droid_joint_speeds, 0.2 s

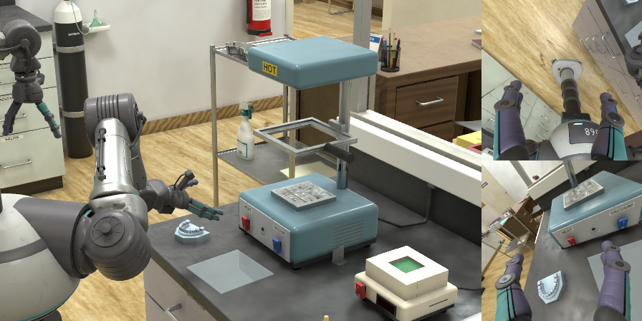R joints 129 -18 5 101 -115 -50 -87, 466 -186 133, 77 -54 -35, -64 -66 -39, 83, tips 0 -50 96, 8 49 96, -8 49 96. L joints 145 23 65 85 139 96 -37, 306 93 312, 0 0 -100, 0 -100 0, 83, tips 0 50 96, 8 -49 97, -8 -49 97. Torso joints 356. Camera -948 -613 806, 90 22 -37, 24 -97 -1

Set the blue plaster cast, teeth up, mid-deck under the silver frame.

[-0.89, 0.16, 0.51, -1.14, 0.05, -0.46, -1.75, 0.00, 0.000, 0.000, 0.000, 0.000, 0.000, 0.000, 0.000, 0.000, 0.000, 0.00, 0.00, 0.00, -0.01, 0.00, 0.01, 0.00, 0.00, 0.000, 0.000, 0.000, 0.000, 0.000, 0.000, 0.000, 0.000, 0.000, -0.002]
